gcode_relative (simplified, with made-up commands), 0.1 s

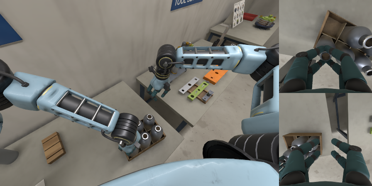R 410 -203 244, 1 1 -100, 22 -98 0, 28, tips 19 -22 131, 19 22 131, -19 23 131, -19 -22 131. L 234 -15 160, 0 0 -100, 59 -80 0, 0, tips 20 3 130, 19 -8 130, -19 -4 130, -19 7 130. Base. Camera 126 -23 675, 59 -17 -79, -28 -96 0

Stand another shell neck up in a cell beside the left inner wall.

T1 G91 G1 X0.0 Y0.0 Z0.0 A0.0 B0.0 C0.0 S28.8
T2 G91 G1 X0.3 Y0.1 Z-0.4
T2 M100 (thumb) 0.0 3.8 1.1
T2 M100 (index) 0.0 -3.5 1.1
T2 M100 (middle) 0.0 -4.0 1.6
T2 M100 (ring) 0.0 3.7 1.2
